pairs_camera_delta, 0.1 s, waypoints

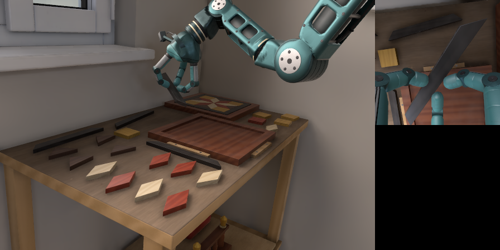R -38 -103 932, -28 85 45, 91 8 41, 25, tips 0 -24 137, 17 10 135, -16 10 135. Base. Camera 308, 8 -95 -30

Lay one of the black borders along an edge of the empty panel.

position x=+11 y=-7 z=-24 rotation rx=+29.1 ry=-27.9 rz=+2.5 grip=-15 thumb thumb_x=+0 thumb_y=+6 thumb_z=-3 index index_x=+0 index_y=-4 index_z=-1 middle middle_x=+1 middle_y=-4 middle_z=-2 | base forward=+0 left=+0 turn_left=+0.0
